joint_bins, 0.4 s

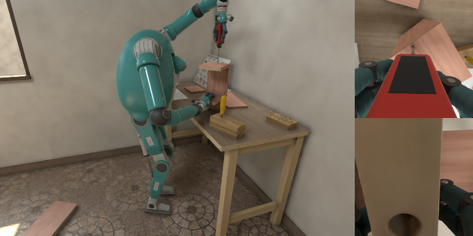R joints 19 39 -53 109 0 8 31, 364 28 864, 46 89 0, -1 0 100, 11, tips 0 -15 144, 12 13 146, -12 13 146. L joints 126 57 -80 95 -55 98 2, 393 96 1221, 0 -3 -100, 41 -91 3, 34, tips 0 25 144, 12 -27 145, -12 -27 145. Torso joints 485. Base. Camera 234 -1325 1325, -6 91 -41, 100 7 1

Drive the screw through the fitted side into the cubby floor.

128 128 128 128 128 128 128 0 128 128 128 128 128 128 128 128 128 127 128 128 128 127 128 128 40 128 128 128 128 128 128 128 128 128 128 128 128 128
